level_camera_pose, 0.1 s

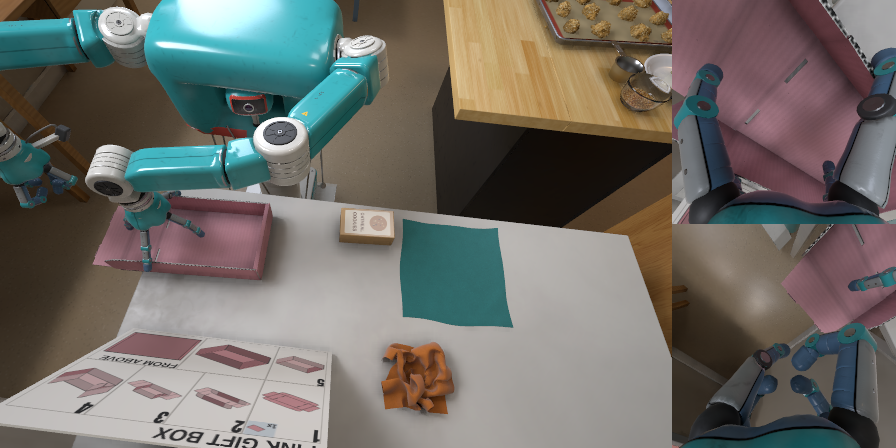R -553 589 375, 1 100 0, -4 0 -100, 6, tips 0 0 123, 19 0 91, 0 19 91, -19 0 91. L -356 679 329, 0 100 -3, 9 3 100, 126, tips 0 95 108, 80 0 118, 0 -95 110, -82 0 117. Base. Camera 1488, 4 88 47, 100 -5 0
R362647344501600500496500400006t500500500i500500500m500500500r500500500 L411670332500600497509503600126t500500500i500500500m500500500r500500500 B500500500

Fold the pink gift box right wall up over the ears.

R364648345501600500507500400006 L411669332500600497509503600126t500504497i504500497m500499500r496500497
